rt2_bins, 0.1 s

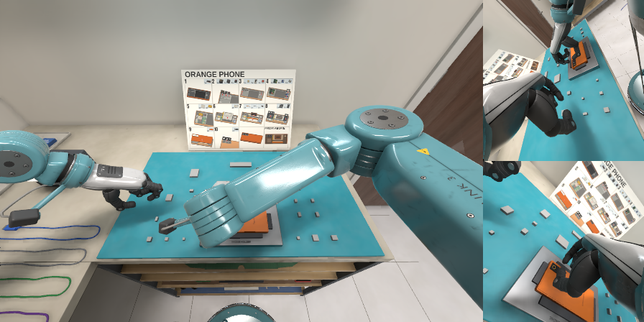R 384 51 49, 0 1 -100, 100 -5 0, 6, tips 18 32 106, 18 63 107, 6 43 71. L 382 246 95, 0 0 -100, -43 90 0, 14, tips 17 -27 106, 18 -67 108, 6 -43 74. Base. Head 0 46. Camera 168 0 466, 70 0 -72, 0 -100 0

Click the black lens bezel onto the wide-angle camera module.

0 128 127 130 128 128 130 232 128 126 128 128 130 128 128 128 129 128 128 128 128 128 128 219 128 128 128 128 128 128 128 128 128 128 128 128 128 128
